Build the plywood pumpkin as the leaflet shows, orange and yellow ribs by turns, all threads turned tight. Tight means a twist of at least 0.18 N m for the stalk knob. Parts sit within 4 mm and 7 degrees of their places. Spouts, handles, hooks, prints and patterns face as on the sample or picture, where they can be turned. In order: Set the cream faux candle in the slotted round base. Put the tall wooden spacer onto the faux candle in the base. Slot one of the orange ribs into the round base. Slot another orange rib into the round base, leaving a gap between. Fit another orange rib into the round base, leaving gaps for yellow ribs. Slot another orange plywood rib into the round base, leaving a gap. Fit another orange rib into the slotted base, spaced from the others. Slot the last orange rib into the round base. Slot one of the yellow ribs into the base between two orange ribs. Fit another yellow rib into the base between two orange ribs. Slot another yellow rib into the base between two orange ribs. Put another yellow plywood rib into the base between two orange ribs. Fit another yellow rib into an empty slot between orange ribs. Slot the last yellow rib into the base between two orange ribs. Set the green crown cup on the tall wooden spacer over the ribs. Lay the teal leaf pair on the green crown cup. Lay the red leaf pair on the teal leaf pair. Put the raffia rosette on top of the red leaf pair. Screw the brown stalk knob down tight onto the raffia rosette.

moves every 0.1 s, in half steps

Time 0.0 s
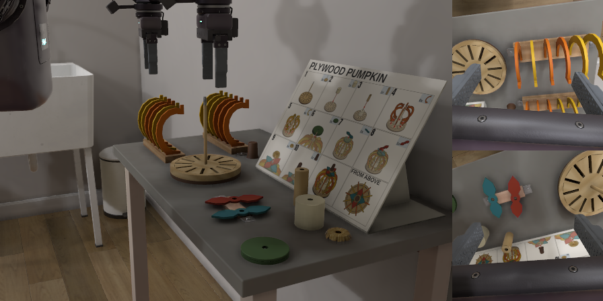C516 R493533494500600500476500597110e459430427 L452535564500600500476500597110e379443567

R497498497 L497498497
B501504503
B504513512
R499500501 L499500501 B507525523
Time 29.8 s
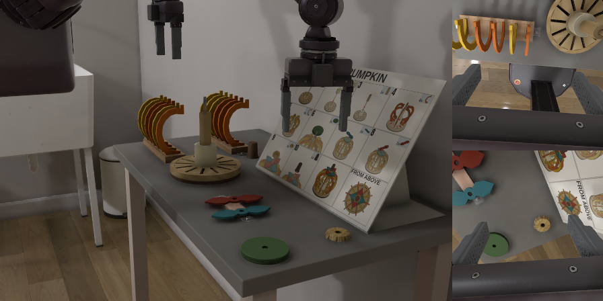C516 R540551471500600500600500507094e493460417 L463526562500600500543500410110e398440598

L497520500500500500460
L497546500
L496574502500500500460
L496590502499500499460
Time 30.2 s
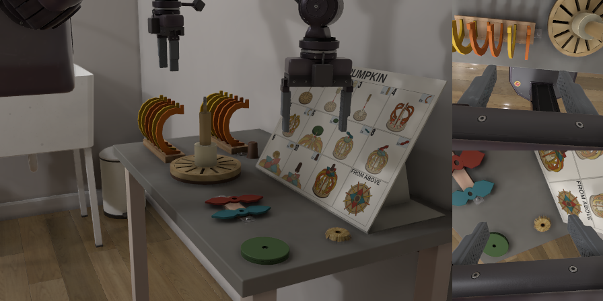C516 R540551471500600500600500507094e493460417 L463536562500600500543501410070e402444600

L496592502499500499460e538534512
L496576499500500500460e536526505
L496550499500500500460e526526507
L497524500500500500460e513522509
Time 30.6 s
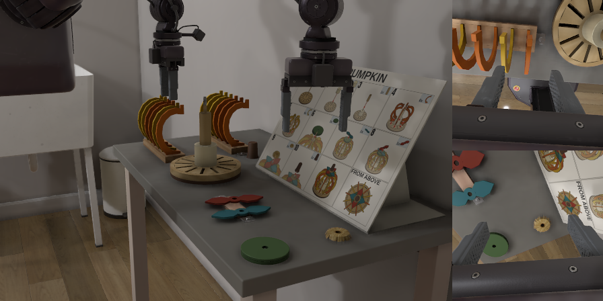C516 R540551471499600500600501507094e493459417 L463553562499600500543500410046e409450602

L499506501501500499471
L497500500
L499498499499500499500
hold
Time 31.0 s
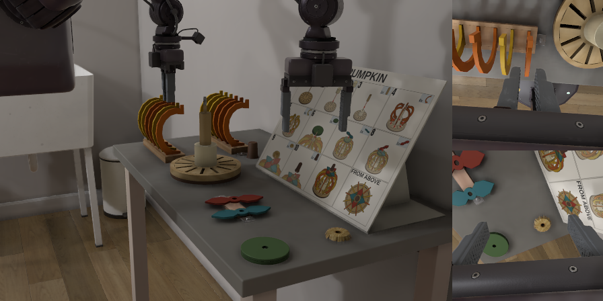C516 R540551471500600500600500507094e493459417 L463554562500600500543500410017e409452603

hold
hold
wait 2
L494498500
hold
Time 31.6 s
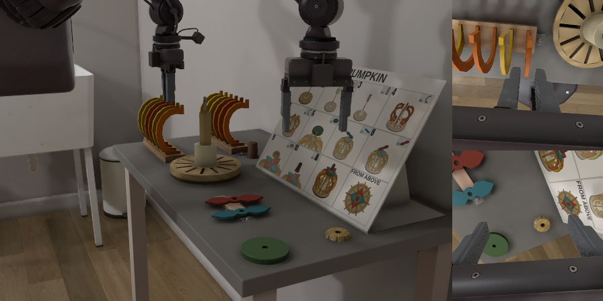C516 R540551471499600500600500507094e493459417 L462554562500600500543500410017e409452603

hold
L497502500
L499518501
L500536500
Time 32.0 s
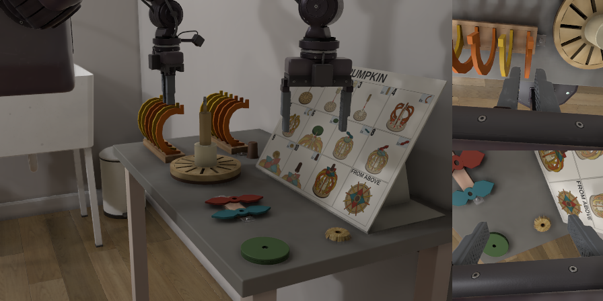C516 R540551471500600500600500507094e493459417 L463557562500600500543500410017e409452603

L499544499e526532504
L497540500501500499483e520540510
L497524500e512528508
L497506500500500500500
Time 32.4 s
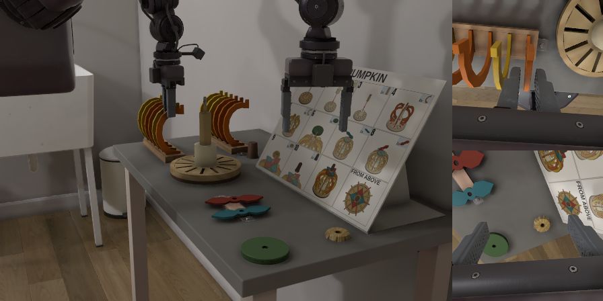C516 R540551471499600500600500507094e493460417 L463564562500600500543500410013e413459605

L497498500
hold
hold
L497498500
L497486500
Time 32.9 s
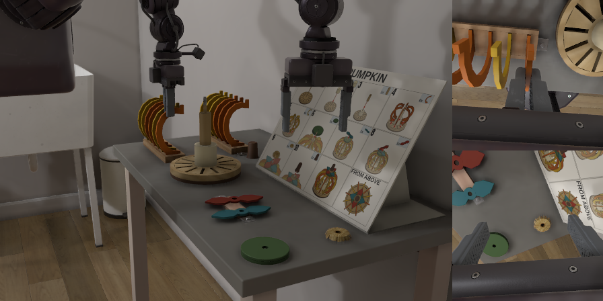C516 R540551471499600500600500507094e493460417 L463564562500600500543500410005e413459605

L497468500
L497442500
L498420496500498500500
L506402484500490500500
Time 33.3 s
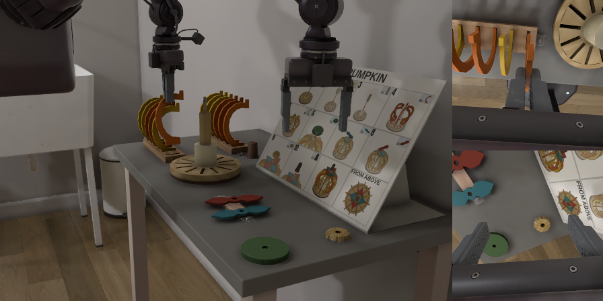C516 R540551471499600500600501507094e493460417 L463552562500600500543500410005e408454605

L515392471500478500500e495452472
L527398449500464500500e515444452
L535408430500452500500e530442436
L540416421499444501500e536446425
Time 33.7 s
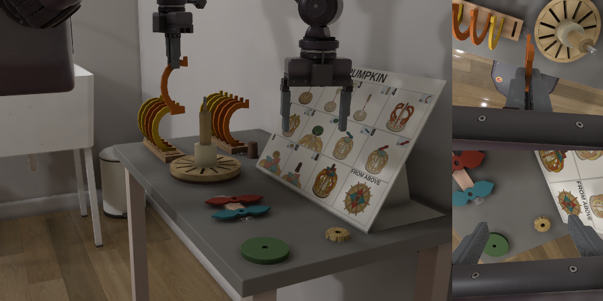C516 R540551471500600500600500507094e493459417 L467532554500600500561500421005e410442595

L543420418499442501500e536450420
L544428416500438500500e539458414
L544442414501436499500e540468412
L542478419499440499500e549492429
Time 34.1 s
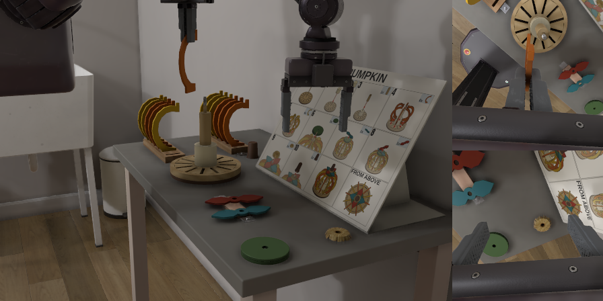C516 R540551471499600500600500507094e493459417 L478516535500600501590501456005e417433577

L535518433499450499500
L524566455499464499500
L514600472499478499500
L505616488500490500500
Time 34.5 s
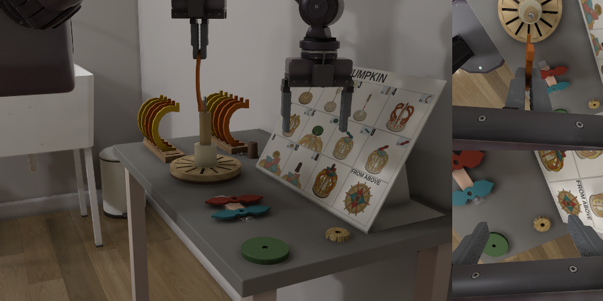C516 R540551471500600500600500507094e493459417 L485524522500600500599500488005e430440571

L500618497
L497614500
L494600500500500497500
L496572502
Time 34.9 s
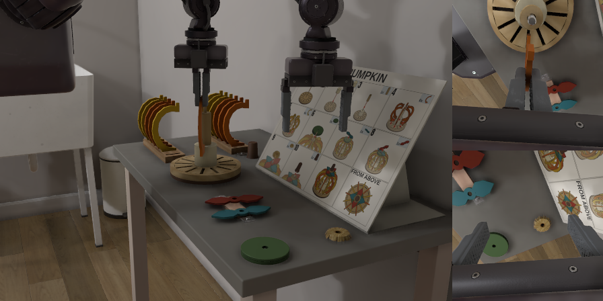C516 R540551471500600500600500507094e493459417 L486549521499600501600501491005e439452572

L496544502
L497518503
L496504502
hold
hold
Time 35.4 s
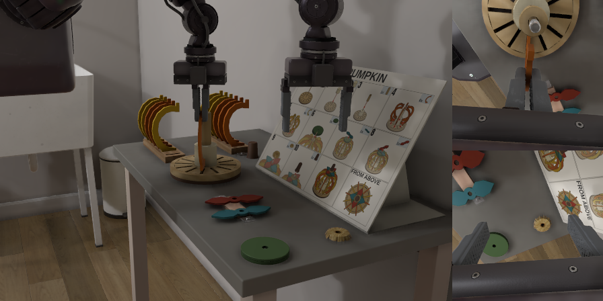C516 R540551471500600500600500507094e493459417 L485558521500600501600500491005e441455572

hold
L497500500
L497502500
L497506500
L497508500
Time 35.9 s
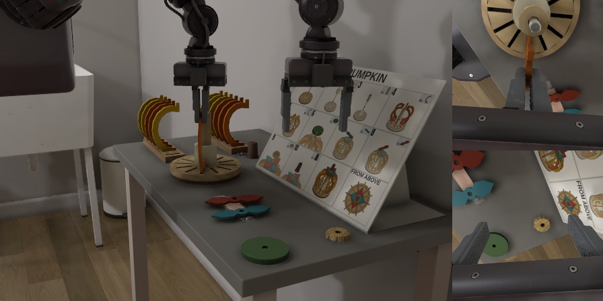C516 R540551471499600500600500507094e493459417 L485559521500600501600500491005e442456572

L497510500
L497510500
L497510500
L497510500
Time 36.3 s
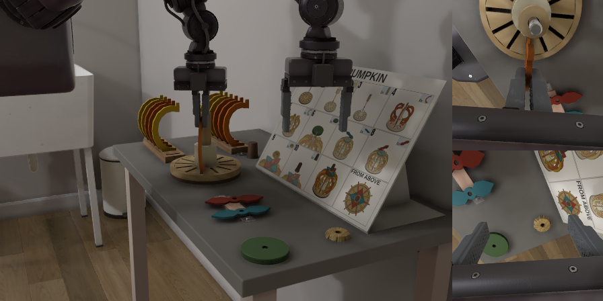C516 R540551471499600500600500507094e493459417 L485561521500600501600500491005e443457572

L496508502
L496506502
L497504500
hold
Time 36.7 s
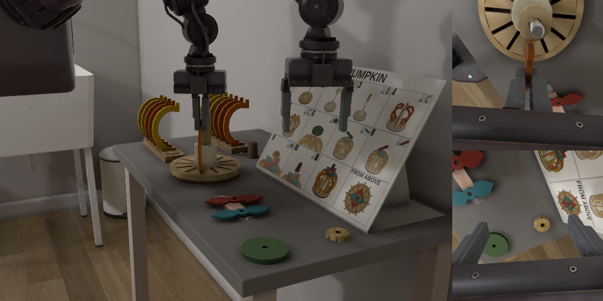C516 R540551471499600500600500507094e493459417 L485563521500600501600500491005e443458572

hold
L499498501500500500512
hold
hold
hold
